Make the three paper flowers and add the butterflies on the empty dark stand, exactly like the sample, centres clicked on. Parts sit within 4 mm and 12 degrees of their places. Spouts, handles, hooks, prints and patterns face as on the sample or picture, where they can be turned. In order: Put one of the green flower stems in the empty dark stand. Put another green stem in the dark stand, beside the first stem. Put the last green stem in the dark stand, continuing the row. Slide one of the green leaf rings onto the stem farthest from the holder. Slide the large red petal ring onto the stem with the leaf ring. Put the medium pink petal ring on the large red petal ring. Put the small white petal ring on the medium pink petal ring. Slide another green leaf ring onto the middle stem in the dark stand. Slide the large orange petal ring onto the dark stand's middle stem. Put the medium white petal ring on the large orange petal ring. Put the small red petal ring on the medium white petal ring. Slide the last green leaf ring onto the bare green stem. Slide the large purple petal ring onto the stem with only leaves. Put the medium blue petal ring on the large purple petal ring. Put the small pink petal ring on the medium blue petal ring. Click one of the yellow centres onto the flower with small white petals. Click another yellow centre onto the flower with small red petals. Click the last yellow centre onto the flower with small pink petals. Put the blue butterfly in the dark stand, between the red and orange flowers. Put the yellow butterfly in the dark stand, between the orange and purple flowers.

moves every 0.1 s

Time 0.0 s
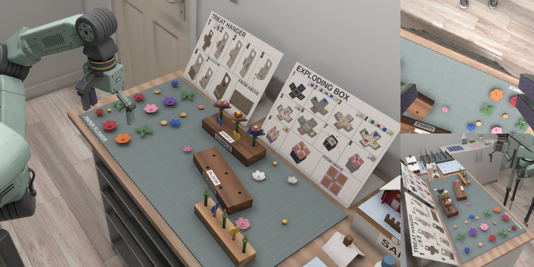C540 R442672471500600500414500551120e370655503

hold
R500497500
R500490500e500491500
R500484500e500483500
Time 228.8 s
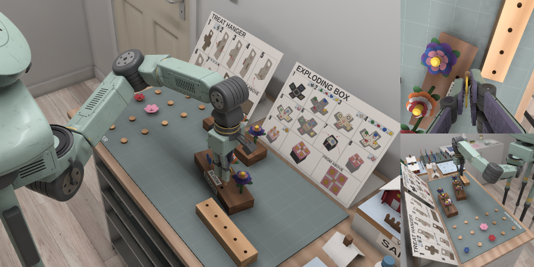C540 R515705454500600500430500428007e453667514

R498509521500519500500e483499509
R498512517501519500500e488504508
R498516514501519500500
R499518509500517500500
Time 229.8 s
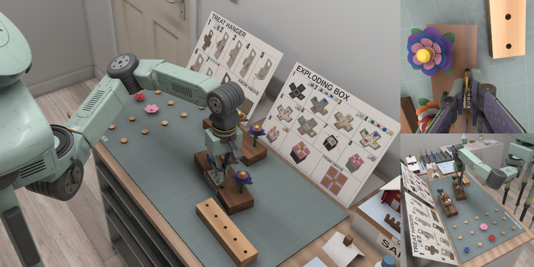C540 R515714462500600500409500459007e447673519

R500503500500499500500
R500506500500498500500
R500511500
R500514500
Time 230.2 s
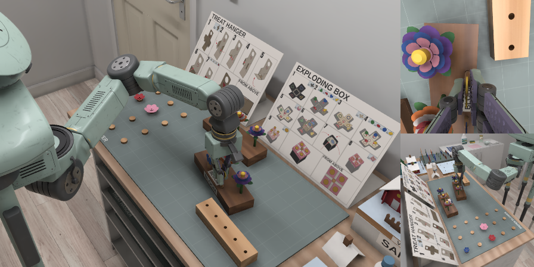C540 R514717462500600500410500457007e447674519

R500516500
R500515500
R500510500
hold
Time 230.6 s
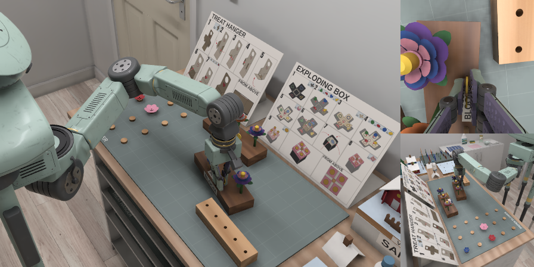C540 R515722462500600500410500457007e447677520

hold
R500500500500500500508
hold
hold
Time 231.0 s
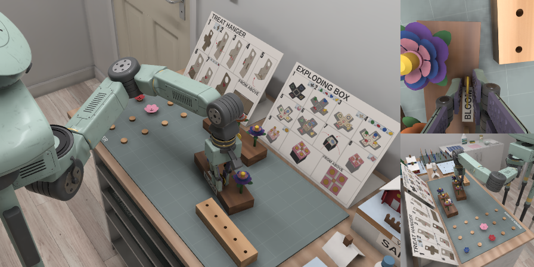C540 R515722462500600500410500457015e447677520

hold
R500498500
R500489500
R501477499
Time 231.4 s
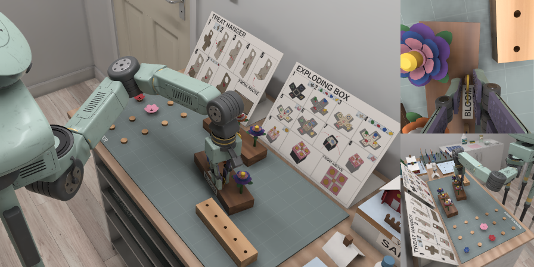C540 R515719462500600500410500457015e447676520

R505462495
R510453490500501500540
R517452483500501501540
R523456477500501501540
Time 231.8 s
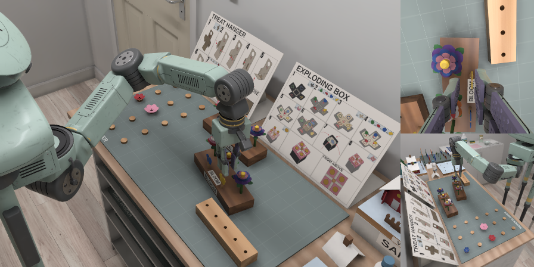C540 R520701457500600500409500458023e452666514

R525467475500501500536
R523480477
R516495484
R509506491
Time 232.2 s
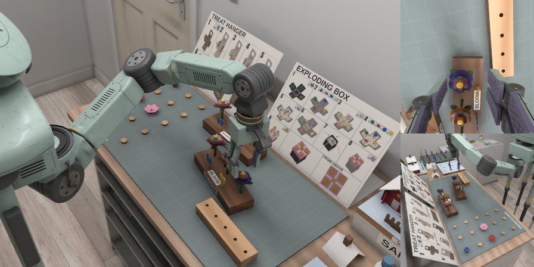C540 R528694448500600500409500458056e462660505

R503508497
hold
hold
hold
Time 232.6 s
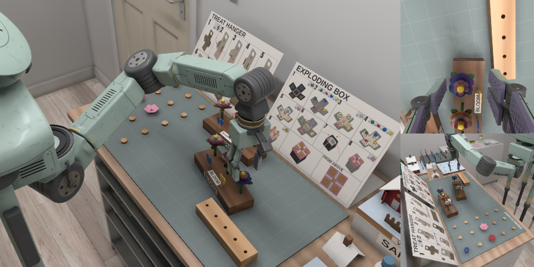C540 R528696448500600500409500458056e463661504

hold
hold
hold
hold
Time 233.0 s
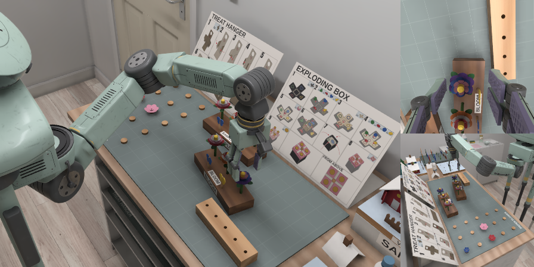C540 R528696448500600500409500458056e463661505

hold
hold
hold
hold
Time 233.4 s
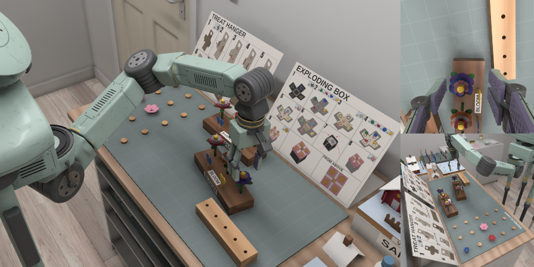C540 R528696448500600500409500458056e463661505

done
